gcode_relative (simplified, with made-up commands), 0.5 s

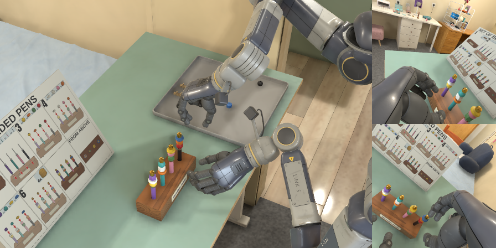R 475 -94 241, 0 0 -100, 97 -26 0, 30, tips 15 24 124, 24 69 125, 6 70 126, -10 40 66, -22 39 59. L 462 -9 156, 74 -35 -58, -43 -90 0, 35, tips 15 -22 124, 21 -72 125, 4 -71 126, -12 -72 122, -28 -74 109. Base. Camera 393 808 1111, 9 -71 -70, -99 -12 0

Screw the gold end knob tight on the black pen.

M2
